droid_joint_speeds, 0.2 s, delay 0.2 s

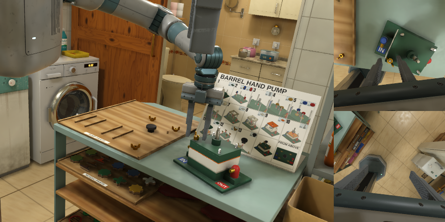R joints 125 58 -98 126 -62 97 -112, 435 -290 496, 0 0 -100, 0 -100 0, 128. L joints 69 55 -91 115 -109 79 137, 509 300 126, 0 0 -100, 97 -26 0, 44. Torso joints 904. Camera 411 -687 530, -1 95 -32, 99 5 11

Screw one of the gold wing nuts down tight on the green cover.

[0.00, 0.00, 0.00, 0.00, 0.00, 0.00, 0.00, 0.00, -0.04, 0.00, 0.05, 0.00, -0.01, 0.03, 0.34, 0.65, 0.000]
